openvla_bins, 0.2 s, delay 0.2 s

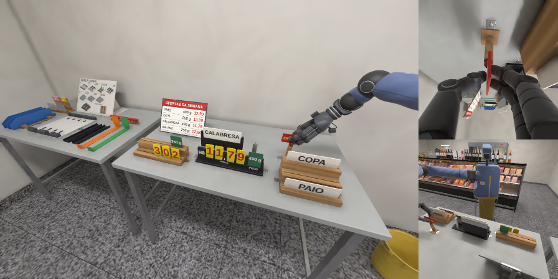R 426 -7 810, -58 57 58, -32 50 -80, 2, tips 0 -13 178, 15 11 179, -15 12 179. Base. Head 2 32. Camera 1413, -1 -85 -53

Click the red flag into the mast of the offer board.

120 110 106 128 128 128 0 128 131 126 128 125 127 128 125 127 128 128 128 128 128
